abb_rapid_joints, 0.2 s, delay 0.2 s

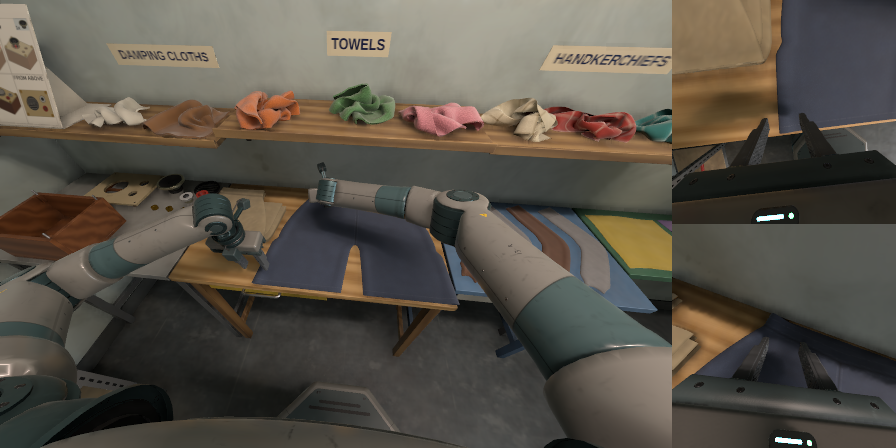R joints 73 1 -96 66 -150 57 -106, 820 117 837, 71 15 -68, 23 -97 2, 56. L joints 40 55 -50 130 60 -98 62, 477 292 842, 15 -2 -99, 0 -100 2, 56. Torso joints 711. Base. Camera 135 10 1434, 67 7 -74, 10 -100 0
T_ROB_R: MoveAbsJ [73.2,0.9,-96.4,66.4,-149.6,56.8,-106.4], vmax, fine, tool0;
T_ROB_R: g_MoveTo 56.0;
T_ROB_L: MoveAbsJ [39.8,55.1,-50.1,130.3,59.5,-98.1,61.7], vmax, fine, tool0;
T_ROB_L: g_MoveTo 56.0;
Set_torso [710.7];
Set_base [0.0,0.0,0.0];

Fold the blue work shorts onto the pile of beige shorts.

T_ROB_R: MoveAbsJ [71.7,-13.4,-96.3,34.5,-143.2,40.5,-119.7], vmax, fine, tool0;
T_ROB_R: g_MoveTo 52.0;
T_ROB_L: MoveAbsJ [36.4,56.4,-50.6,132.4,56.1,-95.1,62.5], vmax, fine, tool0;
T_ROB_L: g_MoveTo 52.0;
Set_base [-0.1,0.1,0.0];
